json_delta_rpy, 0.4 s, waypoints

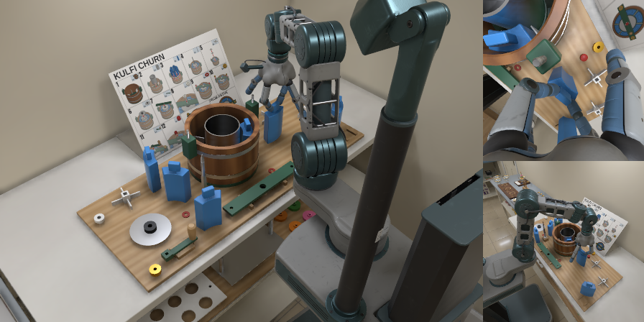R 546 -136 156, 0 0 -100, 24 -97 0, 26, tips 0 -23 156, 104 0 153, 0 22 157, -109 0 150. Base. Camera -372 686 1039, 59 -44 -68, -60 -80 0

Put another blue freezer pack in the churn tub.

{"arm": {"position": {"x": 0.2, "y": 0.2, "z": 79.7}, "rotation": {"roll": -0.1, "pitch": -0.1, "yaw": 16.9}, "grip": 0.07, "thumb": {"thumb_x": 0.0, "thumb_y": 14.8, "thumb_z": -7.8}, "index": {"index_x": -5.4, "index_y": 0.0, "index_z": 2.2}, "middle": {"middle_x": 0.0, "middle_y": -24.8, "middle_z": -14.0}, "ring": {"ring_x": 8.0, "ring_y": 0.0, "ring_z": 4.3}}, "base": {"forward": 0.1, "left": 0.0, "turn_left": 0.0}}
